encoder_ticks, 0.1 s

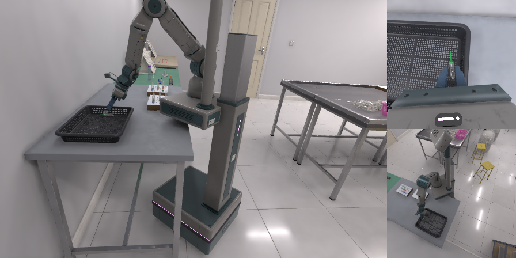R joints -70 41 -28 128 138 26 -135, 400 372 58, 32 43 -84, 79 -61 -1, 18. Torso joints 546. Base. Camera -587 969 465, 52 -74 -43, -80 -60 8
1254,2515,1734,3508,3617,2349,516,18,546,0,0,2048

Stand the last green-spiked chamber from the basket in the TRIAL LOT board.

1259,2552,1739,3500,3645,2377,490,18,548,0,0,2048
